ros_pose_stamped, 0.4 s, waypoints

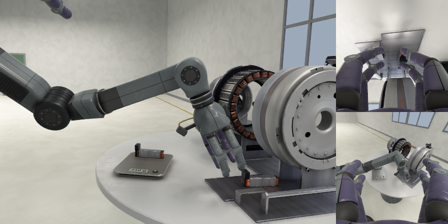R 471 -79 473, 62 73 -29, 78 -62 10, 151, tips 22 -87 176, 22 87 176, -22 87 176, -22 -87 176. L 796 57 91, 41 -5 -91, 13 99 1, 40, tips 22 30 176, 22 -30 176, -22 -30 176, -22 30 176. Camera 463 -589 336, 24 96 -15, 97 -24 1
right_pose: {position: {x: 0.4706, y: -0.0788, z: 0.4726}, orientation: {x: -0.709, y: -0.378, z: -0.553, w: 0.221}}
right_gripper: {position: 0.1513}
right_thumb: {thumb_x: 0.0221, thumb_y: -0.0874, thumb_z: 0.1760}
right_index: {index_x: 0.0221, index_y: 0.0872, index_z: 0.1761}
right_middle: {middle_x: -0.0221, middle_y: 0.0872, middle_z: 0.1761}
right_ring: {ring_x: -0.0221, ring_y: -0.0872, ring_z: 0.1761}
left_pose: {position: {x: 0.7963, y: 0.0573, z: 0.0906}, orientation: {x: 0.067, y: 0.975, z: -0.010, w: 0.214}}
left_gripper: {position: 0.0402}
left_thumb: {thumb_x: 0.0221, thumb_y: 0.0296, thumb_z: 0.1760}
left_index: {index_x: 0.0221, index_y: -0.0298, index_z: 0.1757}
left_middle: {middle_x: -0.0221, middle_y: -0.0303, middle_z: 0.1764}
left_ring: {ring_x: -0.0221, ring_y: 0.0304, ring_z: 0.1763}

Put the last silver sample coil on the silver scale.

right_pose: {position: {x: 0.4711, y: -0.0784, z: 0.4725}, orientation: {x: -0.709, y: -0.378, z: -0.553, w: 0.221}}
left_pose: {position: {x: 0.8612, y: 0.0959, z: 0.0884}, orientation: {x: 0.065, y: 0.973, z: -0.016, w: 0.219}}
left_gripper: {position: 0.0399}
left_thumb: {thumb_x: 0.0221, thumb_y: 0.0298, thumb_z: 0.1760}
left_index: {index_x: 0.0221, index_y: -0.0295, index_z: 0.1758}
left_middle: {middle_x: -0.0221, middle_y: -0.0308, middle_z: 0.1762}
left_ring: {ring_x: -0.0221, ring_y: 0.0309, ring_z: 0.1762}
